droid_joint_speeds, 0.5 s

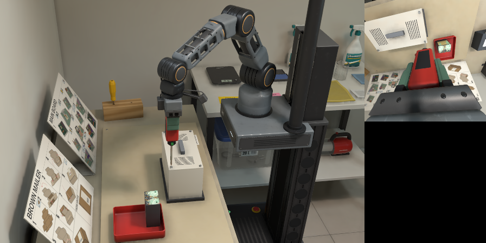R joints -40 28 82 0 70 40, 448 329 1149, 0 1 -100, -1 100 1, 42. Torso joints 592. Base. Camera 595 1576 1920, -12 -84 -52, -99 13 2

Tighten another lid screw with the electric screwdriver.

[0.01, 0.01, 0.03, 0.00, -0.03, -0.01, 0.66, 0.000, 0.000, 0.000, 0.000]
